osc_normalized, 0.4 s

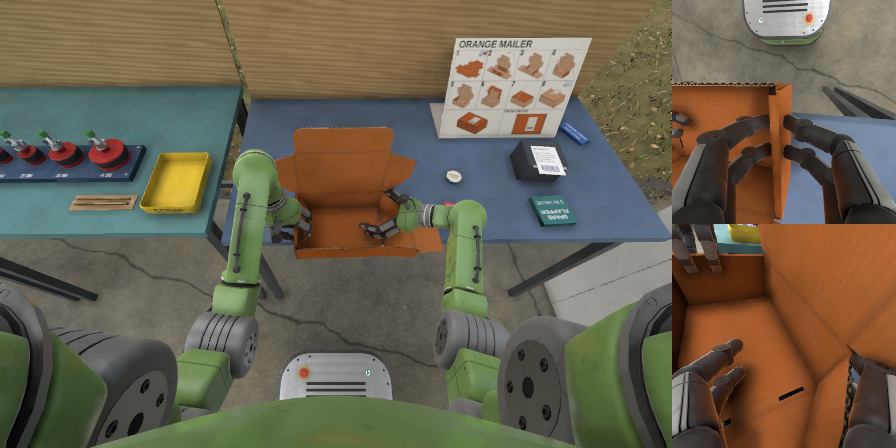R 537 -105 820, 37 80 -47, 93 -34 15, 94, tips 18 -53 147, 18 57 145, -18 55 146, -18 -56 146. L 458 110 848, 3 -17 -99, 0 99 -17, 9, tips 19 5 143, 18 -21 144, -18 -19 144, -18 6 140. Base. Head 0 60. Camera 99 0 1515, 50 0 -87, 0 -100 0

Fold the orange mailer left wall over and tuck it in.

[-0.014, -0.003, -0.021, -0.016, -0.022, 0.003, -0.27, 0.000, 0.000, 0.000, 0.000, -0.016, 0.003, 0.000, 0.000, 0.000, 0.000, 0.016, 0.006, 0.001, 0.003, -0.015, -0.011, -0.012, -0.003, 1.00, 0.004, 0.116, 0.067, 0.000, -0.096, 0.043, 0.000, -0.094, 0.042, 0.000, 0.104, 0.054, 0.000, 0.000, 0.000, 0.000, 0.000]
